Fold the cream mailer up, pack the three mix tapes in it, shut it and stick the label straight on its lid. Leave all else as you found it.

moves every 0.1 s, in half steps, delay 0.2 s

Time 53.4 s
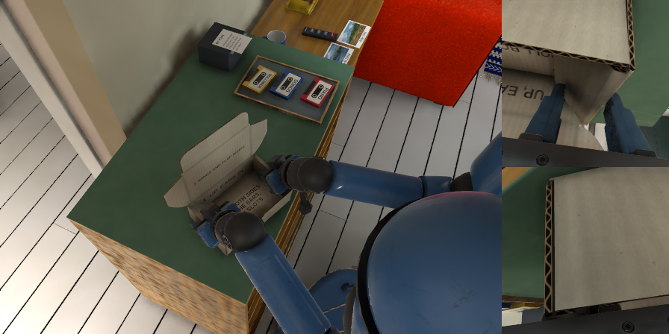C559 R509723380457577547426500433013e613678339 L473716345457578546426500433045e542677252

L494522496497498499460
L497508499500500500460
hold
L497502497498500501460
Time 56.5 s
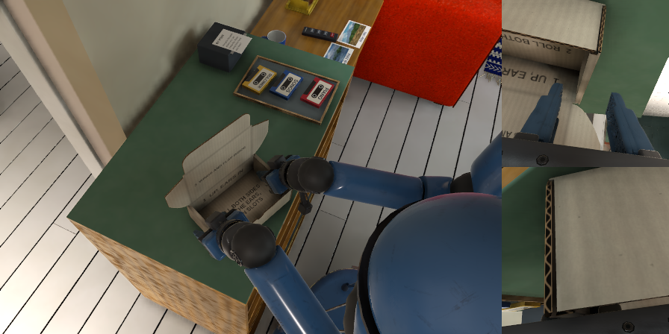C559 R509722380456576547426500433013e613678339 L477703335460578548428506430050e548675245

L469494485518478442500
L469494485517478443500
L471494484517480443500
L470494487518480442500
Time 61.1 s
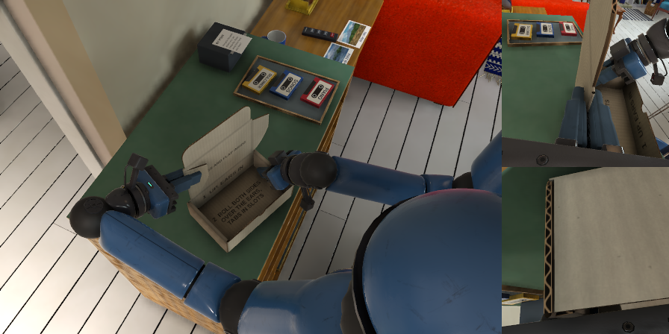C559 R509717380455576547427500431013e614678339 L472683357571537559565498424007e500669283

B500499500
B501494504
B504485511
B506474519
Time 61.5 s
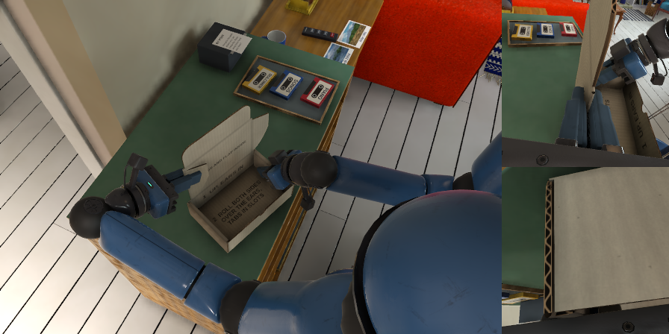C559 R509717380455576547427500431013e614678339 L472683357571537560565498424007e500669283

B509464526
B511455533
B514448538
B515443542
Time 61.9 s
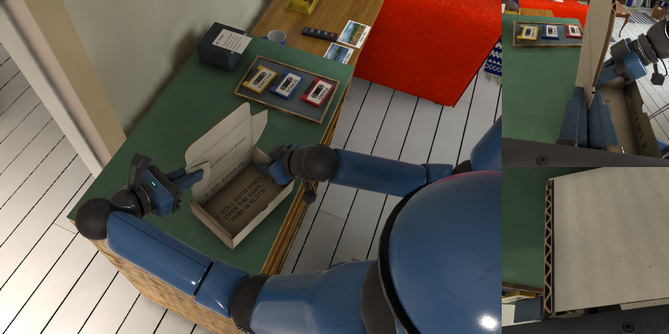C559 R510717384453576545431500427013e617678350 L474683359568537563569498427007e506669288

B516440545
R500500500 B516438547
B517438546
B516440545
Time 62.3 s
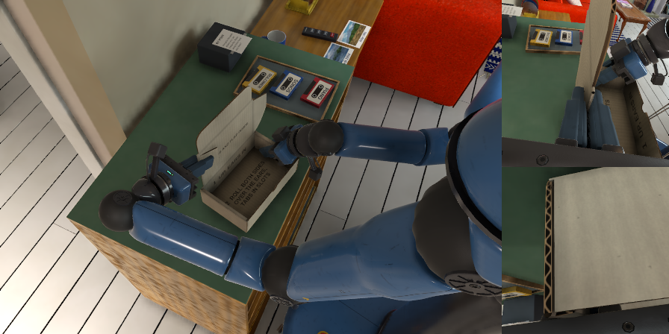C559 R511717397447576538441499419013e622678376 L479682368559537571577498437007e519669300

B515444542
B513449538
B511456533
B509465527
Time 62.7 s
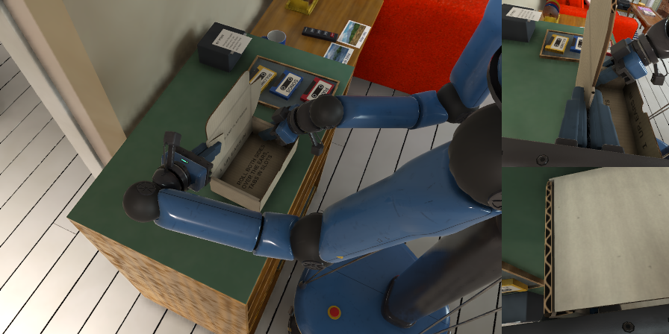C559 R510717410443576530453499412013e622678404 L482682377549538579586498448007e531669315

B507474520
B504484512
hold
hold
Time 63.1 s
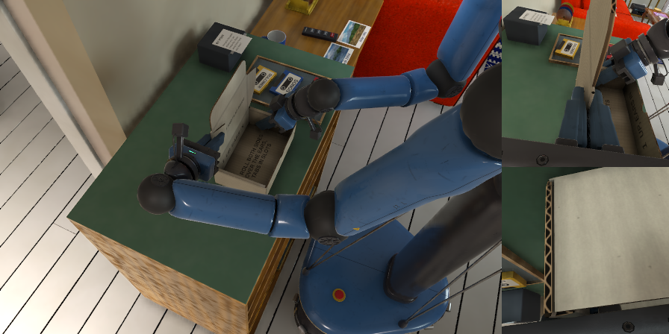C559 R508717418440576525461499408013e621678422 L483683383542538583590498456007e538669325

hold
hold
hold
hold
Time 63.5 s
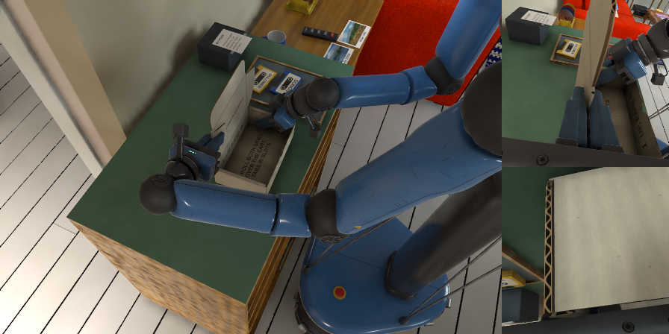C559 R508717418440576525461500408013e620678423 L483683382541537583590498456007e538669325

R479504511499500498500 L479504511499502498500 B500500500
R460508517499502498500 L460510517
R455512517 L455514517
R459514516 L461514515
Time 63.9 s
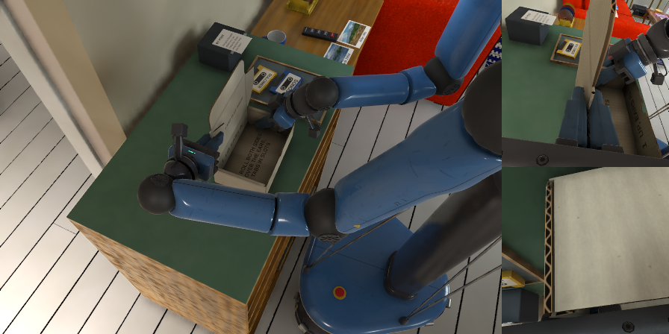C559 R506717419440577524461499408013e619678422 L481683383542537583590498456007e536668326

R465512515 L468512516
R473512514 L474512516
R481512511 L481512512
R486510508 L486510508
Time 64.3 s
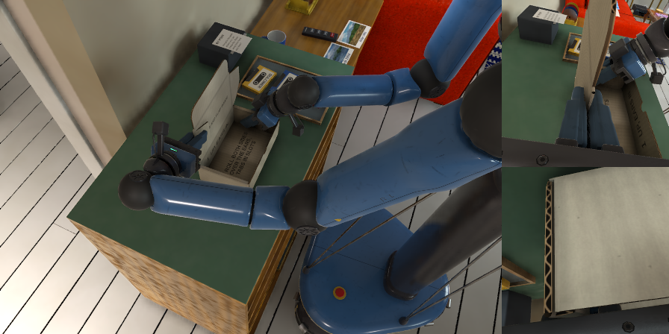C559 R497720422441577524461499408013e611678421 L472686386542537583589498455007e527663328

R491506504 L493506503
hold
R500500500
hold
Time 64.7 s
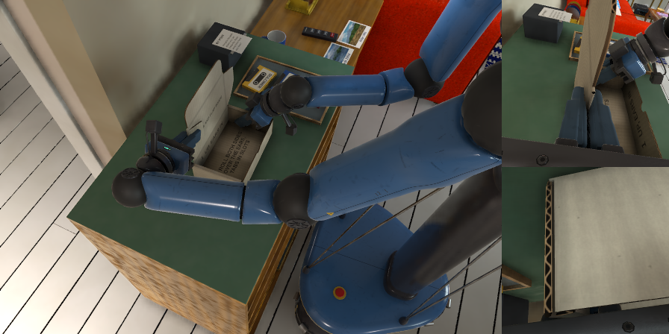C559 R494723424441577524461499408013e607678421 L469688389542537583589498455007e523660329

R500500500500500500523
hold
R506490498
R529454487
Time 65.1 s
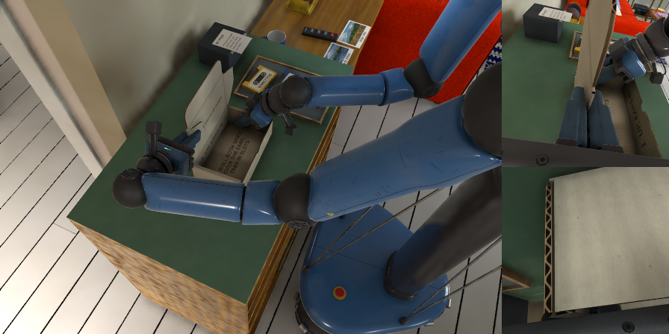C559 R494723424441577524461499408013e607678421 L469688388542537583589498455007e523660329

R553418481
R555408496502492495500 L502498499498500501500
R546422520504480489500
R540458548506462480500 L500500500
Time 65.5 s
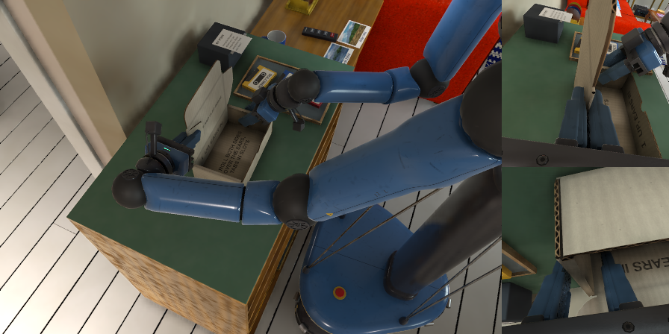C559 R499713422441577524461499408036e612678421 L469689388542537583589498455007e523660329

R541492569510448472540
R554508568510442467500
R570512555510440467500
R579514542511440469500
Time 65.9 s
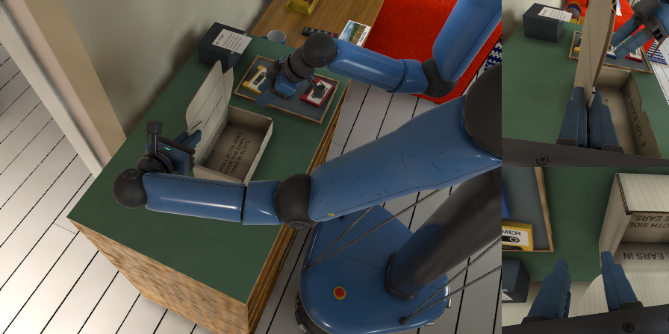C559 R509703431448584513488508401036e616678422 L469688388542537583589498455007e523660329

R585516535511442469500
R589516534512442467500
R587518534512440467500
R587518534512440468500
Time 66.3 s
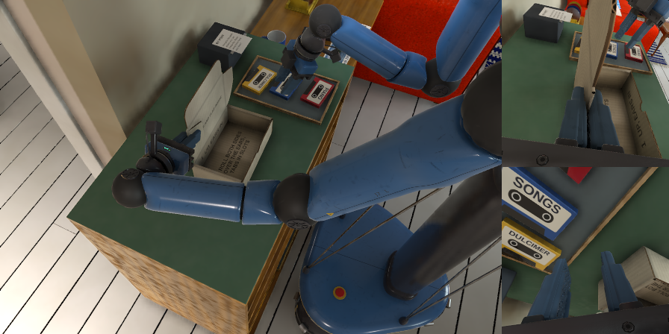C559 R526706441466594499535512407036e618678421 L469688388542537583590498455007e523660329

R584516533511444471500
R570512526513454479500
R550510520512468488500
R526506510507482495500
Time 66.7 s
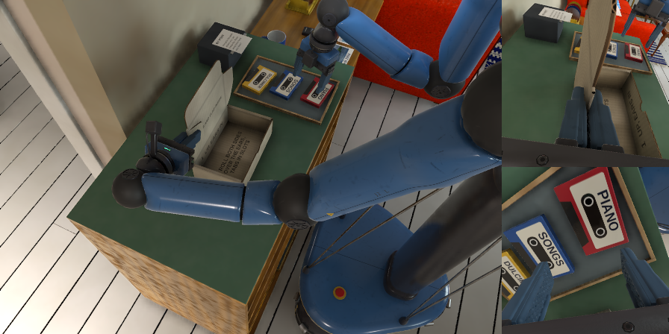C559 R545710449490599498574506433076e620678420 L469688388542537583589498455007e523660329

L500500500
R500500500501500497500
R500500500
hold
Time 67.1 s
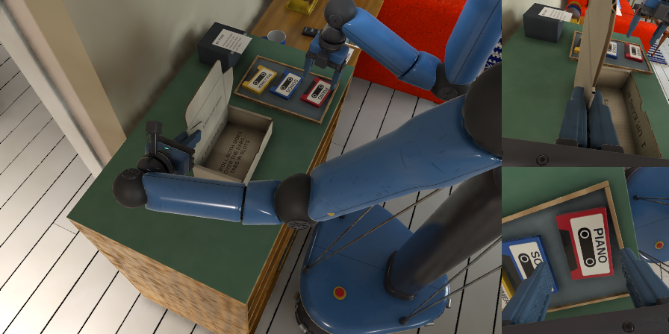C559 R552711451494600501584505446076e624678418 L469688388542537583590498456007e523660329

hold
hold
R502500499
R502498499
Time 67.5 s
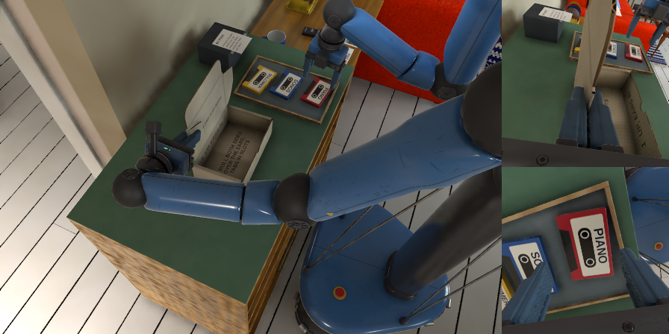C559 R552711451496600502584505446076e623678419 L469688388542537583589498455007e523660329

R502498499
hold
hold
R499530503498500496500
